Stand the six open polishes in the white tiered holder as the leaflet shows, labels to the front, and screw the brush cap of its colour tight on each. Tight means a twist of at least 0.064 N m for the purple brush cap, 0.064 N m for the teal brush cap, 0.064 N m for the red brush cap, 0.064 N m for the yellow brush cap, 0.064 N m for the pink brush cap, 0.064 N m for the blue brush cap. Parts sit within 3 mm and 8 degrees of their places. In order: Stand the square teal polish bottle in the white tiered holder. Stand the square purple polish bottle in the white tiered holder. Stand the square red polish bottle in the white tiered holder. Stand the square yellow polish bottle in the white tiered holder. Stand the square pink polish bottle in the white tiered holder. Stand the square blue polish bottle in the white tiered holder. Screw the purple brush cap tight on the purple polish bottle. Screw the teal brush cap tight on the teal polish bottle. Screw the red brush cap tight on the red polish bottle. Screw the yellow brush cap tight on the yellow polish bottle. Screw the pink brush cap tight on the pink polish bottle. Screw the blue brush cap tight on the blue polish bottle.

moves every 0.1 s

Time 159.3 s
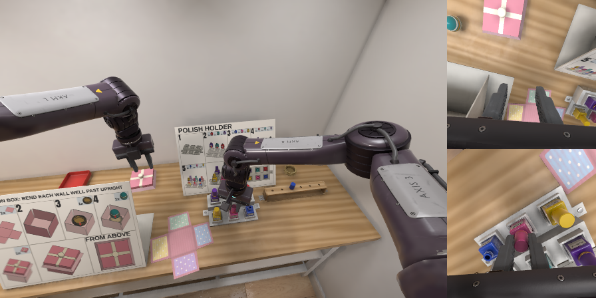C543 R510659338500600500409499542019e574560313 L430623358500600500595500531040e411532287

R501500499500557499500
R501500499500556500500
R501500499500556500500e500507499
R501500499500557500500e496502501
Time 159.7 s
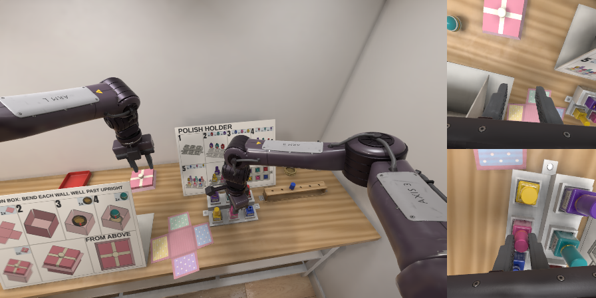C543 R510659338500600500463500593019e575564312 L430624358500600500595500531040e411532287

R501500499500557499500
R501500499500557500500e496502501
R501500499500557500500e497499501
R501500499500557500500e495498502
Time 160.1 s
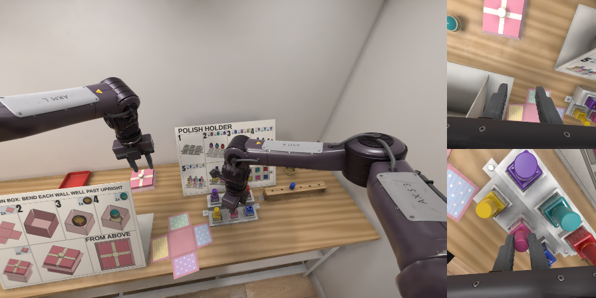C543 R510659338500600499557501582019e575565312 L430624358500600500595500531040e411532287

R502500500500557499500
R501500500501553499500
R501500500501547500500e499509499
R501500500500534500500
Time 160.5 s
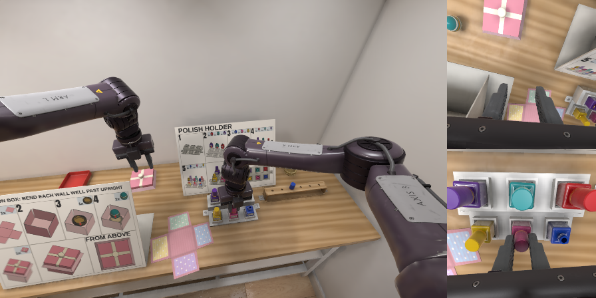C543 R510659338500600500599500517020e575567311 L430623358500600500595500531040e411532287

R501500500500516500500
hold
hold
R501500499500501500515
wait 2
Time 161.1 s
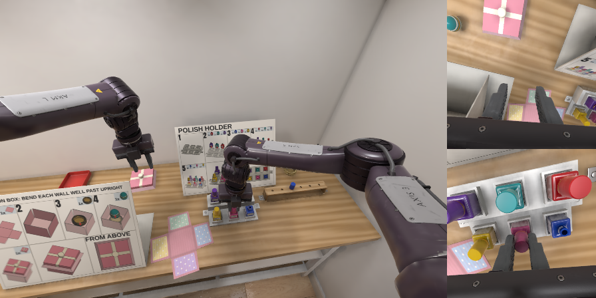C543 R510659338500600500600500504019e575568311 L430623358500600500595500531040e411532287

hold
hold
hold
hold
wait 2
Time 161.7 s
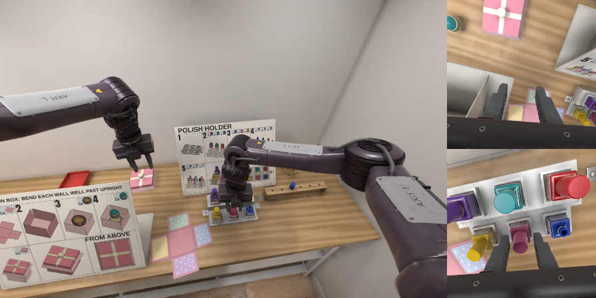C543 R510659338500600500600500503034e575568311 L430623358500600500595500531040e411532287

hold
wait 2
R500488499e499488502
R502477500500497500500e501477503
R510475503501480500500e505468502
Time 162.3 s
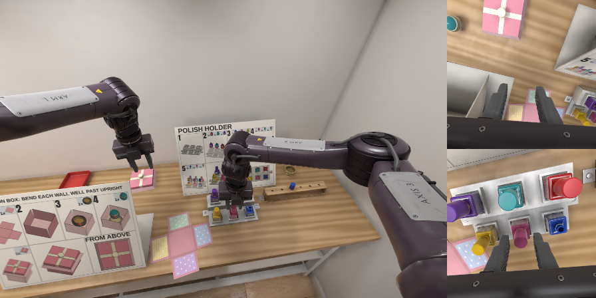C543 R511654339500600500600500505034e575563312 L430623358500600500595500531040e411532287

R521479507500463500500e511473499
R531484512500455500500e518482495
R538491514500452500500
R541495516500451500500
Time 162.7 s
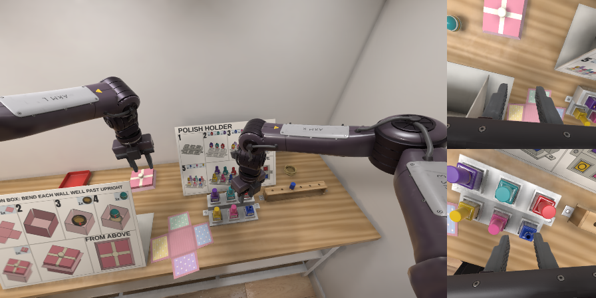C543 R523647344500600500577500564034e584553310 L430623358500600500595500531040e411532287

R542497516500451500500
R543498516500451500500
R544499517500451500500e512488493
R544499518500451500500e509487494
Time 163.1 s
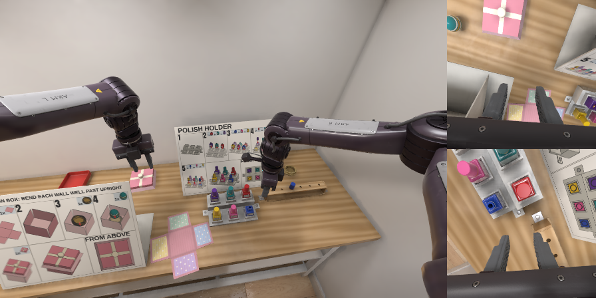C543 R542647352499600499512501599034e592548305 L430623358500600500595500531040e411532287

R544499518501452500500
R543501516501451499500
R541502516501451499500
R538504515500452500500e501504500
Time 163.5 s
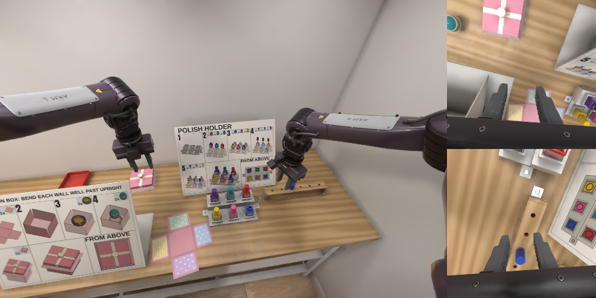C543 R559647359500600500449500586034e596545302 L430623358500600500595500531040e411532287

R534506514500455500500e503514500
R525509508500464500500
R513509504501475500500
R504504501501487500500
